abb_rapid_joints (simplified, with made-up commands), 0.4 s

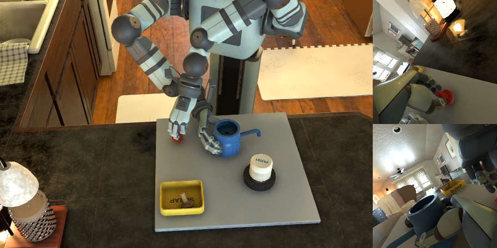R joints 101 6 43 106 -35 54 4, 497 175 967, 22 96 -17, 98 -22 2, 73, tips 12 -4 105, 17 83 105, 3 82 107, -11 82 103. L joints 136 -1 45 101 43 -2 10, 520 32 966, -1 -5 -100, -100 0 1, 18, tips 13 -23 104, 20 -53 106, 5 -54 105, -8 -34 56. Torso joints 682. Base. Camera 1273 393 1799, -66 -29 -69, -38 93 -3
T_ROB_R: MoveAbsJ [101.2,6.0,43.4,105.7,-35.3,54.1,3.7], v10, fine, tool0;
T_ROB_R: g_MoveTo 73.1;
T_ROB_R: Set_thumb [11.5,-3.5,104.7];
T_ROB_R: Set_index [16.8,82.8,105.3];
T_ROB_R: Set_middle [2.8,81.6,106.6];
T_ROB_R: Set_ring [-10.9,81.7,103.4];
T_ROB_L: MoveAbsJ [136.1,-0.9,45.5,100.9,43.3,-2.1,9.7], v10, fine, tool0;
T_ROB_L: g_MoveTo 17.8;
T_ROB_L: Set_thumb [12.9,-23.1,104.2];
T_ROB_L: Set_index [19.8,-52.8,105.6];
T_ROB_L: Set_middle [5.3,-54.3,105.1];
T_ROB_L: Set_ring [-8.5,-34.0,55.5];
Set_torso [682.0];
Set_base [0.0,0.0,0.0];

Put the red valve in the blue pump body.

T_ROB_R: MoveAbsJ [101.3,6.0,43.3,105.7,-35.4,54.1,3.7], v10, fine, tool0;
T_ROB_R: g_MoveTo 58.1;
T_ROB_R: Set_thumb [11.5,24.5,105.7];
T_ROB_R: Set_index [14.9,67.9,107.2];
T_ROB_R: Set_middle [4.9,67.6,105.7];
T_ROB_R: Set_ring [-9.9,75.5,104.1];
T_ROB_L: g_MoveTo 5.0;
T_ROB_L: Set_thumb [13.0,-28.3,104.2];
T_ROB_L: Set_index [19.9,-43.1,105.7];
T_ROB_L: Set_middle [5.3,-46.2,105.2];
T_ROB_L: Set_ring [-8.6,-33.8,56.0];
Set_base [0.1,0.0,0.0];
